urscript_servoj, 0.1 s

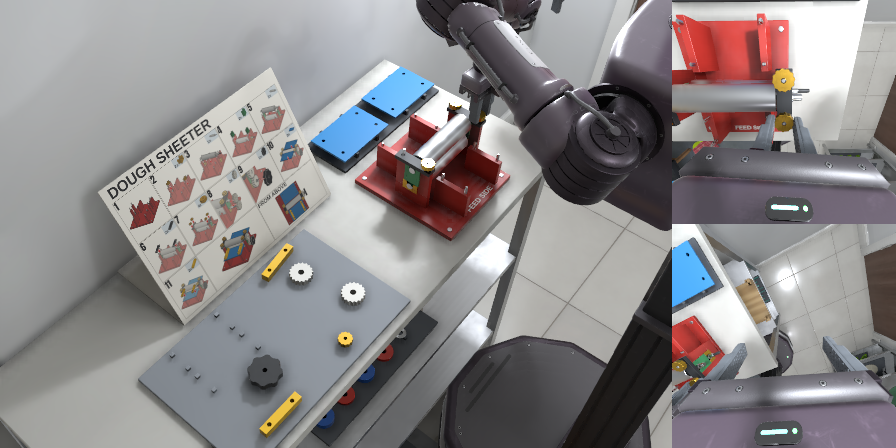R joints 128 65 -136 105 -76 12 -36, 445 -376 217, 0 0 -100, -33 -94 0, 110. L joints 107 -13 -120 86 -57 18 4, 403 -113 143, 0 0 -100, -10 -100 0, 26. Torso joints 840. Base. Camera -117 969 1206, 41 -48 -77, -77 -64 0
servoj([2.2376, 1.1390, -2.3744, 1.8349, -1.3299, 0.2014, -0.6240]) # right
rq_move(0) # right
servoj([1.8644, -0.2284, -2.0975, 1.4986, -0.9978, 0.3196, 0.0757]) # left
rq_move(195) # left
set_torso([0.840])
set_base([0.000, 0.000, 0.0000])

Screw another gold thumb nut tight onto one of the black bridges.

servoj([2.2372, 1.1392, -2.3748, 1.8334, -1.3292, 0.2018, -0.6255]) # right
servoj([1.8758, -0.2342, -2.1089, 1.5006, -0.9811, 0.3294, -0.3861]) # left
rq_move(255) # left
set_base([0.000, 0.000, 0.0002])
